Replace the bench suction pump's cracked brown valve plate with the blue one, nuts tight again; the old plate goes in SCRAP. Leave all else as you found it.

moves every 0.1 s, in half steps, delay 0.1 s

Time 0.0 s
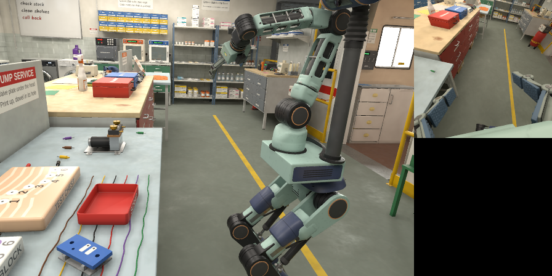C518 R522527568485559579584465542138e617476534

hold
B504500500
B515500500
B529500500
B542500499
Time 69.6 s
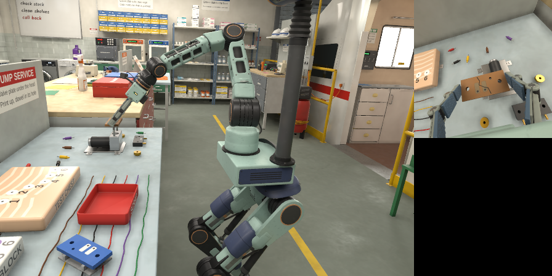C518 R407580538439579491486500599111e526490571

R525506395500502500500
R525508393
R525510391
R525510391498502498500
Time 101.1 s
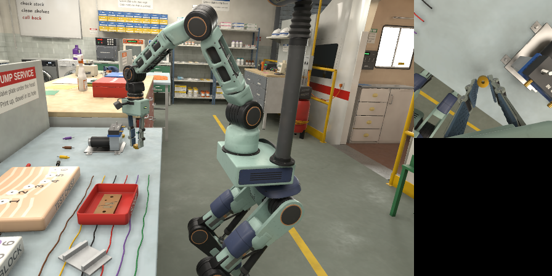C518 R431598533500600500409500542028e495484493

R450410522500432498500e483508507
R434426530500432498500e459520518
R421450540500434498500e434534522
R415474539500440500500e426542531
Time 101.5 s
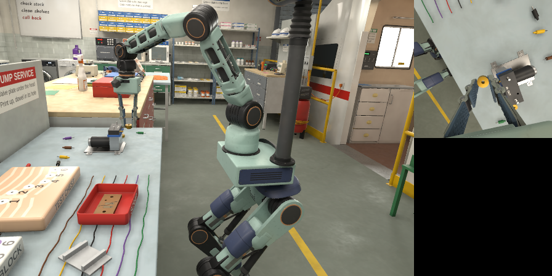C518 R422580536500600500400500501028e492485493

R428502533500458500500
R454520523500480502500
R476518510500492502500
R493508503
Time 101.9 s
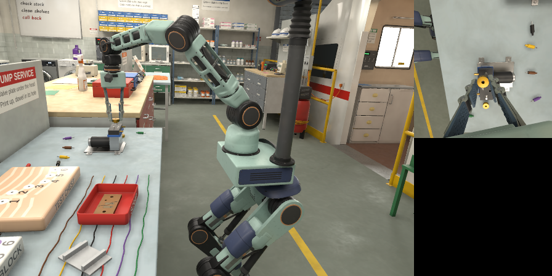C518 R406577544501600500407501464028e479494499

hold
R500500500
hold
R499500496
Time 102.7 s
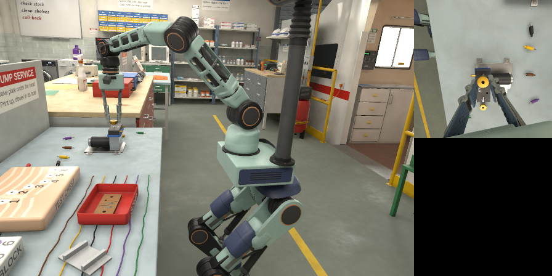C518 R404578543500600500407500463028e478494499

R500506490
R499508494
R500510498
R500510498
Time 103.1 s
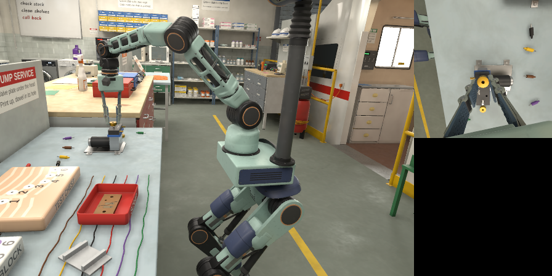C518 R404580541500600500407500463028e478494498

R500510500
R500512500
R498498500
hold
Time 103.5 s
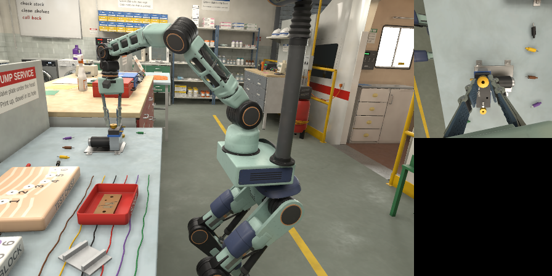C518 R405582541500600500407500463029e478495498

hold
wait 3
R500500500
R502500500
hold
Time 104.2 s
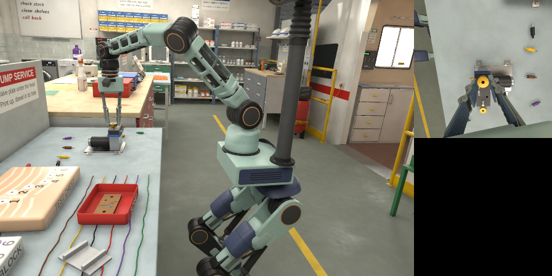C518 R405581541500600500407500463028e478494498

R502500498
R500500498
R498500498
R496500497
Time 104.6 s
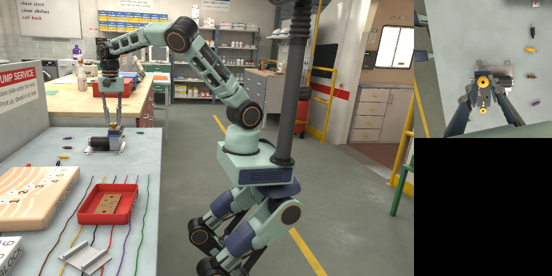C518 R405581541500600500407500463028e479494497

R494500497
R494500499
R496500501
R498500502
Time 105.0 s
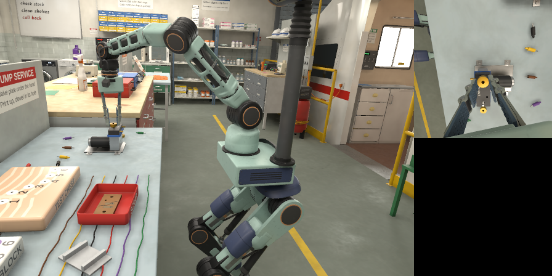C518 R405581541501600500407501463028e478495498

R500500502
R502500502
R502500500
R502500498
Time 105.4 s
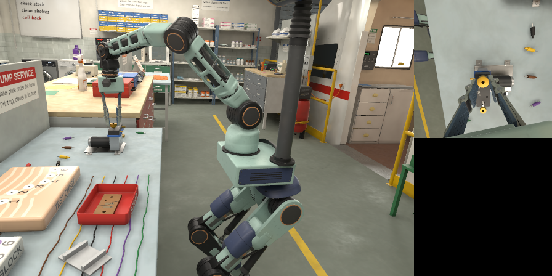C518 R405581541500600500407500463028e478494498

R498502498
hold
R498506500
R498508500
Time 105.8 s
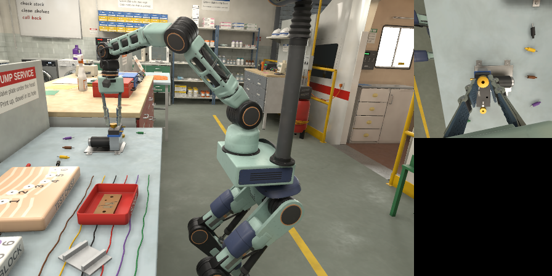C518 R405581541500600500407500463028e478494498

R498510500
R498510500
R500500500500500500505
R498500500500500500500
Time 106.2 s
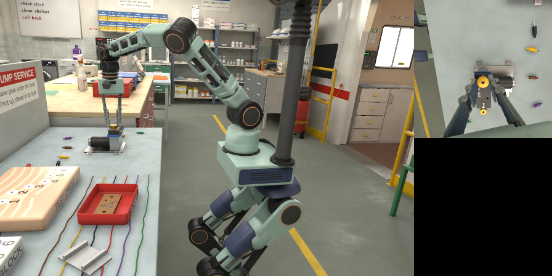C518 R405583541500600500407500463029e478495498

hold
hold
hold
hold
R498500500500508502500
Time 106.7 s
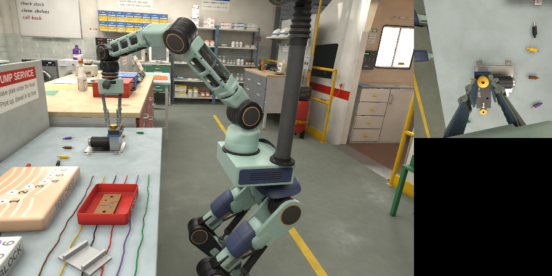C518 R405583541501600500407501463028e478495498

R498502500500548502500
R498504500500592502500
R498504500500610502500
R498504498502614502500
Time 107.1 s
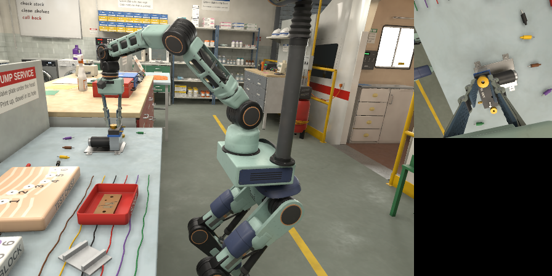C518 R405583541501600500401501487028e477496496

R498504498502616502500
R498504498502616502500e485530467
R500504498500616500500
R500504498500616500500
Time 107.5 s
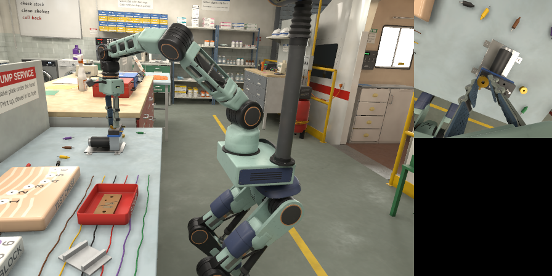C518 R405583541500600500434500575028e474501490

R500504498500616500500
R501504496502616500500
R501504496502616500500e482536473
R501504496500616500500
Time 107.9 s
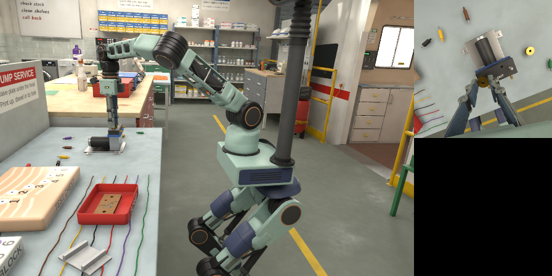C518 R405583542500600500504500600028e471508485

R501504496500614500500
R501504496500614500500
R501504496500614500500
R501504494500616500500e484538483
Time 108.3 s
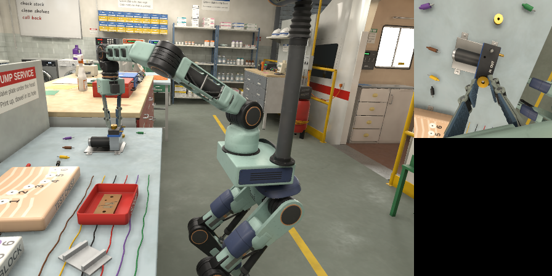C518 R405583542500600500585500552028e468514481

R501506494500618500500
R501506494500616500500
R501506494500616500500
R501506494500616500500
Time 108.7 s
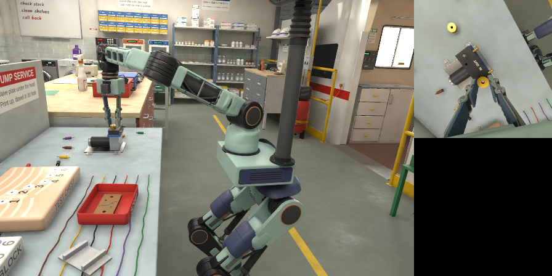C518 R405583542500600501595500468028e465521478

R501506494498616502500e489532492
R501506494498616502500
R501506494500618500500
R501506494500608500511
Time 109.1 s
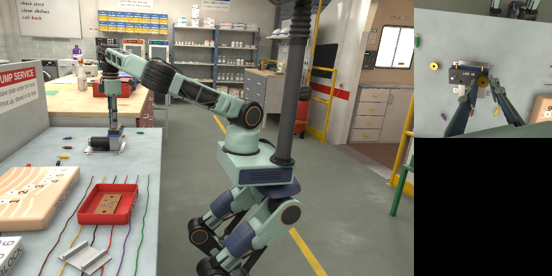C518 R405583542499600500537500407028e462527477

R501506494498568500500
R501504496498524500500
hold
R500500500500492500500
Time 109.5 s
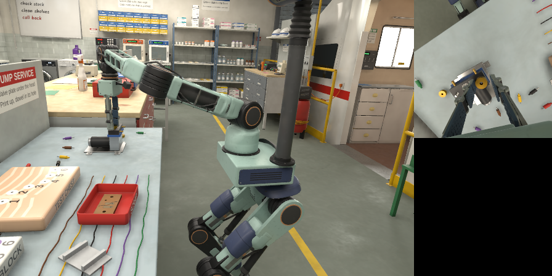C518 R405583541500600500486500401040e461530477

R500498500500452500500e500496502
R500496502500408500500
R500498502500388498500
R500500500498388498500
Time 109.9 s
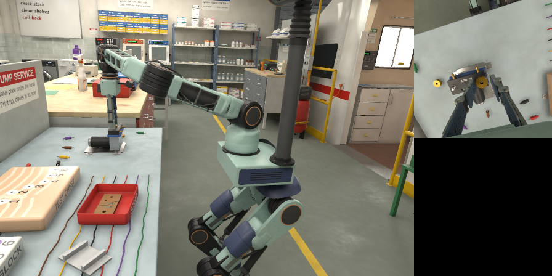C518 R405583541500600500522500402040e462528477

R500500500498386500500e510476504
R502498500500384500500
R500498500500386500500
R500500500500386500500
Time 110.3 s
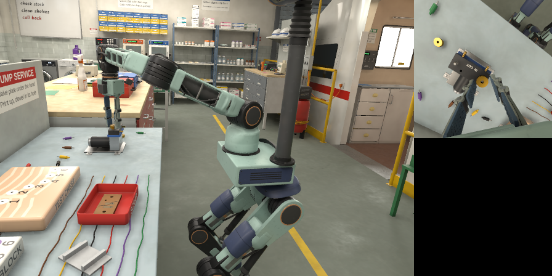C518 R405583541500600500583500444040e464523478

R500500500500386500500e511476508
R500498500500386500500
R500498502500386500500
R500498502500386500500
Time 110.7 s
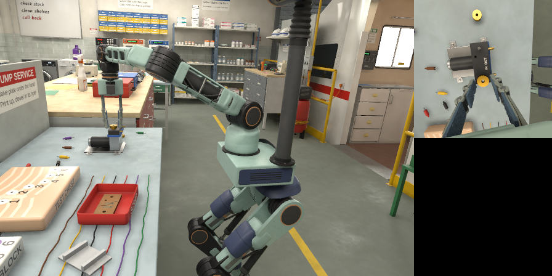C518 R405583541500600500593500538040e467516480

R500500500500386500500
R500500500500384500500e512472514
R500500500500386500500
R498500500500384498500
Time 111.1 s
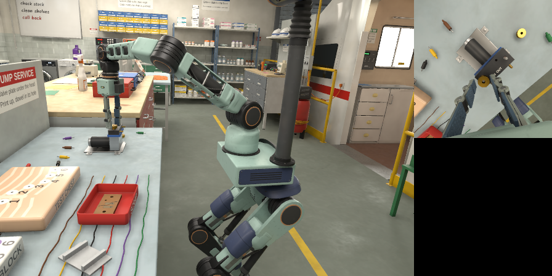C518 R405583541500600500541500591040e470509483

R500500500500386500500
R500500500500386500500
R500498500500386500500
R500498500500386500500e513476522
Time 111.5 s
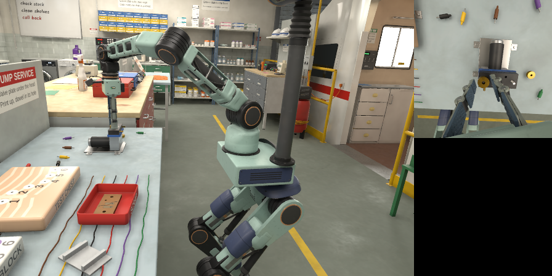C518 R405583541500600500447500585040e473503488

R500500502500386500500
R500500500500386500500
R500500500500384498500
R500500500500392498484
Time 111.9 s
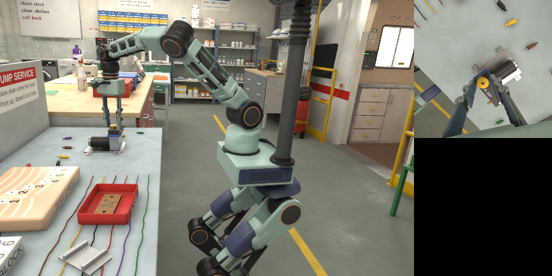C518 R405583541500600500403500525040e476497494

R500500502500436500500
R500498500500478500500
R500500498
hold
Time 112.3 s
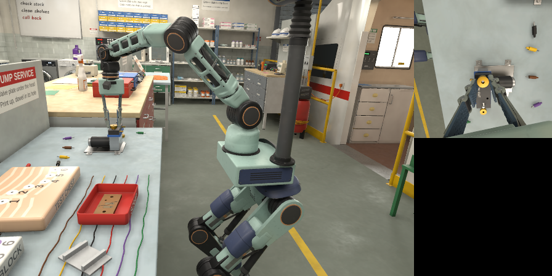C518 R405583541500600500407500463029e478494498

hold
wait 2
R498500498498548500500
R498500498498598502500
R498500498500614502500e485524467
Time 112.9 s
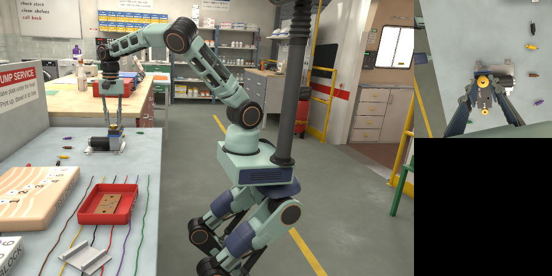C518 R405583541500600500403500476029e478495497

R498500498502616500500
R498500498502616500500
R498500498500616502500
R498500498500618502500
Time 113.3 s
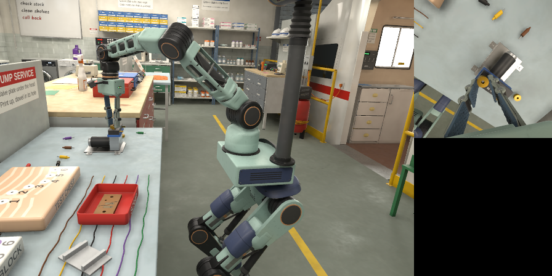C518 R405583542500600500419500558029e474500491

R498500498502618500500
R498500498502614500500e484536471
R498500498502616502500
R498500498502616502500
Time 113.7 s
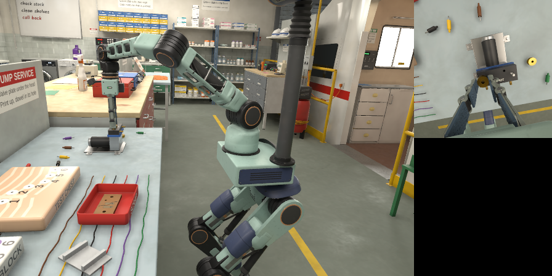C518 R405583542500600500493500600029e471507486

R498502498502614500500
R498502498500616500500
R499502496500616500500e485536481
R499502496500616500500
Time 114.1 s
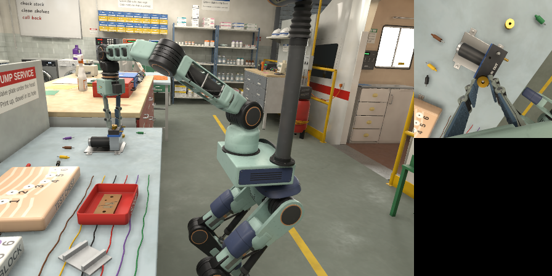C518 R405583542500600500564500577029e468513482

R499502496500616500500
R501502496500616500500
R501502496500614500500e488534488
R501502496500616500500
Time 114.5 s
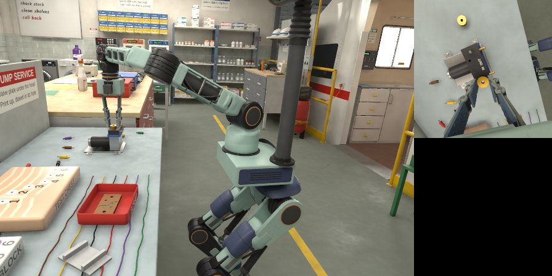C518 R405583542500600500599500490029e465520479

R501502496500616500500
R501502496500616500500
R501502496500614500500
R501502496500616500500e491530494
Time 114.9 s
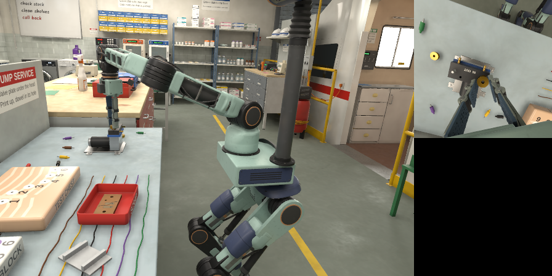C518 R405583542500600500556500417029e463526478

R501502496500606500511
R501502494500568500500
hold
R502502500500504500500
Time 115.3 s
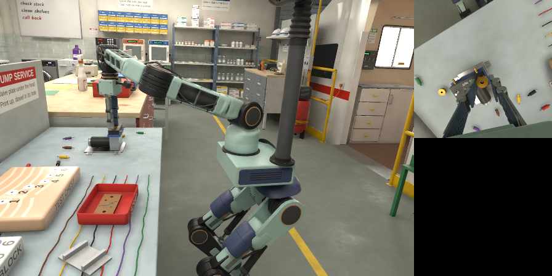C518 R404583541500600500487500401039e461530477

R501502504500492500500
R500500502500452500500
R500498500500408500500e506484501
R500498500500388500500
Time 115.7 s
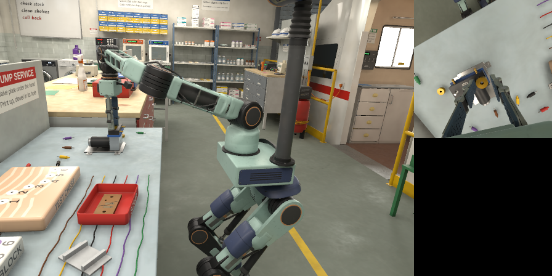C518 R405583541500600500501500400040e461529477

R500500500500386500500
R500500502500384500500
R500498500500384498500e507478505
R500498500500384498500
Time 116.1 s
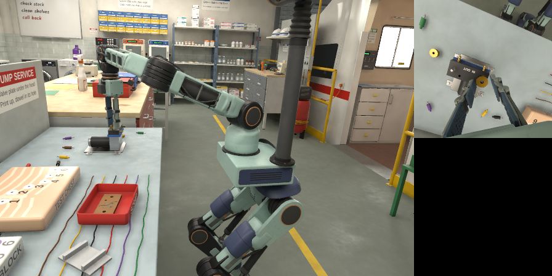C518 R405583541500600500576500435040e464524478

R500500500500386500500
R500500500500386500500
R500500500500388500500e511474510
R500500502500386500500
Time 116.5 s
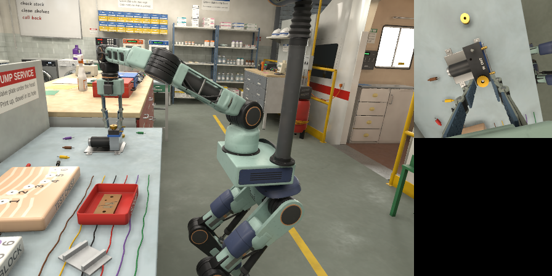C518 R405583541500600500600500507040e466518479

R500498502500386500500
R500498500500384500500
R500500500500384498500e512472514
R500500500500386498500
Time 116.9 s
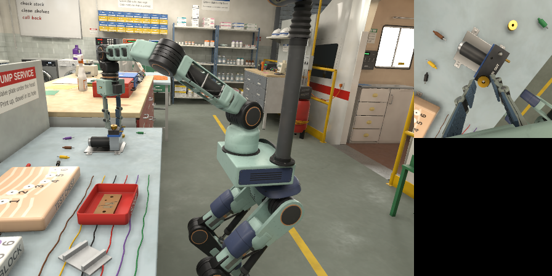C518 R405583541500600500550500587040e469511482

R500500500500384500500
R500498500498386500500
R500498502500388500500e513474522
R500500502500386500500
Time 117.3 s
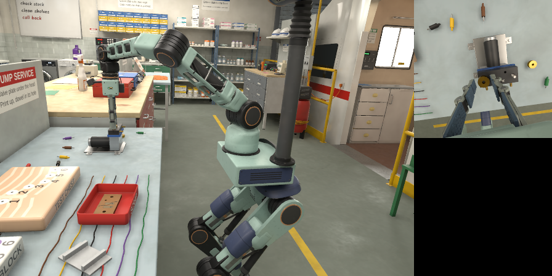C518 R405583541500600500466500594040e472505487

R500500500500384500500
R500498500500384500500
R500498500500384500500
R500500500500386498500
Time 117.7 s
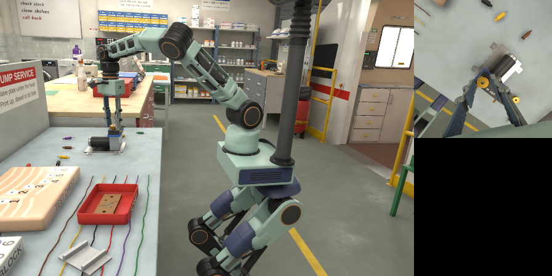C518 R405583541500600500406500535040e476499492

R500500502500394498484e508486524
R500500502500434500500
R500500500500478500500
hold
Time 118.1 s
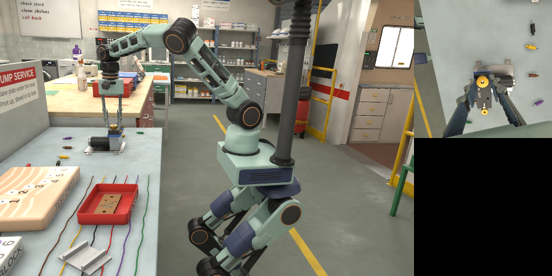C518 R405583541500600500407500464030e478495497

hold
R498500498500502500494
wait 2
R498500500500548500500
R498500500500596502500
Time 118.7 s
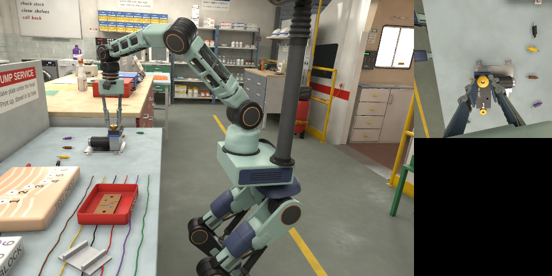C518 R405583541500600500407500463029e478495497

R498500498500614502500
R498500498500616502500e485526467
R498500498500616502500
R498502498502616500500
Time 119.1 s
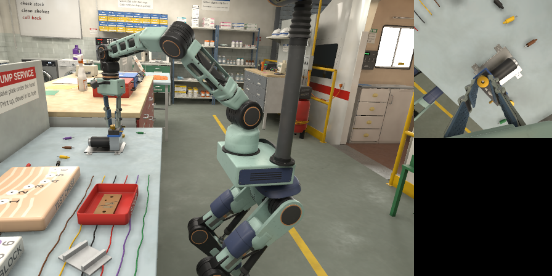C518 R405583542500600500408500540029e475499492

R498502498502614500500
R498502498502614502500
R498502498502616502500
R498502498502616500500e484534473
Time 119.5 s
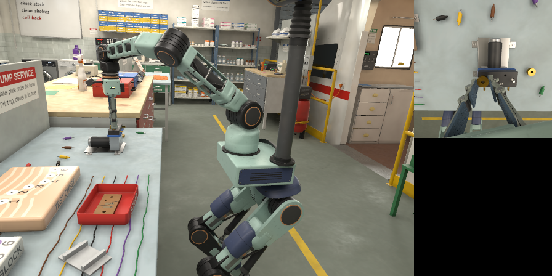C518 R405583542500600500461500592029e472505487

R498502498500614500500
R498502498502614500500
R498502498502614500500
R498502498502614500500e485538481
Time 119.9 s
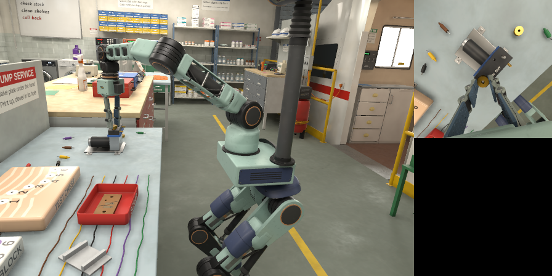C518 R405583542500600500556500583029e469512482

R498502498502614500500
R498502498500616500500
R500502498500614500500
R500502498500614502500
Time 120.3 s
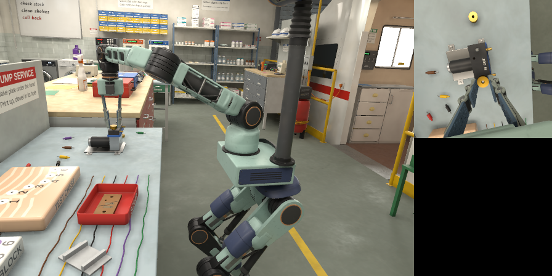C518 R405583542500600500599500510029e465519479

R500502498502614502500e487534490
R501502496500614500500
R501504496500614500500
R501504496500614500500
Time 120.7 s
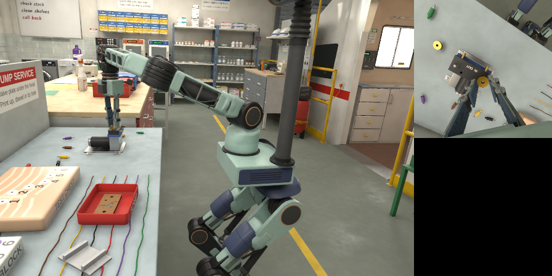C518 R405583542500600500572500431029e463525478

R501504496500616500500e488528496
R501504496500608500511
R501504496500566500500
R502502498500524500500
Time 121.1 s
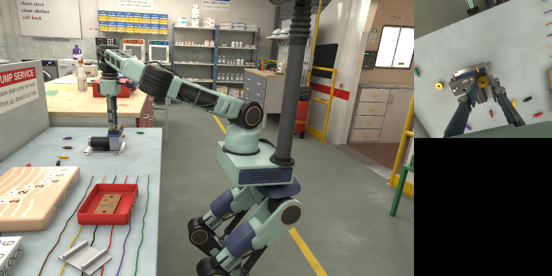C518 R404583542500600500496500400033e461530477

hold
R500500500500492500500
R500500500500450500500
R500500500498408500500e506484503
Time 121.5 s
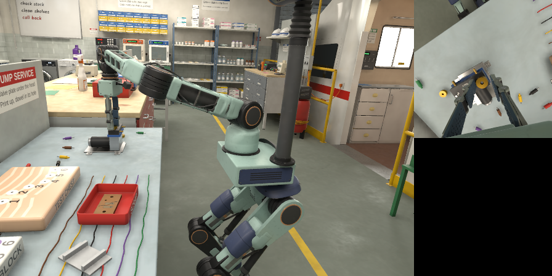C518 R405583541500600500487500401040e461531477

R502498502498390500500
R500500502500386500500
R500498500500384500500
R500498500500386498500e510478504
